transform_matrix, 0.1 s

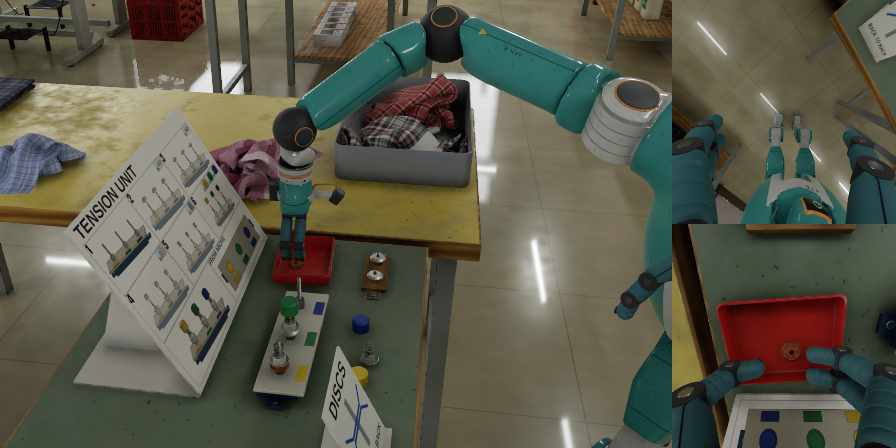R 415 -620 33, 0 -1 -100, 70 71 -1, 40, tips 0 -28 129, 12 29 131, -12 29 130. L 435 63 284, 0 0 -100, 0 -100 0, 126, tips 0 75 145, 12 -74 147, -12 -74 147. Camera 1033 243 734, -54 -66 -52, -77 63 0
right matrix: -0.713 0.701 -0.001 0.415 0.701 0.713 -0.011 -0.620 -0.007 -0.008 -1.000 0.033; gripper: 0.040; thumb: 0.000 -0.028 0.129; index: 0.012 0.029 0.131; middle: -0.012 0.029 0.130
left matrix: 1.000 0.001 0.000 0.435 0.001 -1.000 0.000 0.063 0.000 0.000 -1.000 0.284; gripper: 0.126; thumb: 0.000 0.075 0.145; index: 0.012 -0.074 0.147; middle: -0.012 -0.074 0.147

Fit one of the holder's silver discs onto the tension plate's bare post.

right matrix: -0.804 0.595 0.001 0.401 0.595 0.804 -0.011 -0.595 -0.007 -0.008 -1.000 0.057; gripper: 0.038; thumb: 0.000 -0.027 0.129; index: 0.012 0.026 0.131; middle: -0.012 0.027 0.130
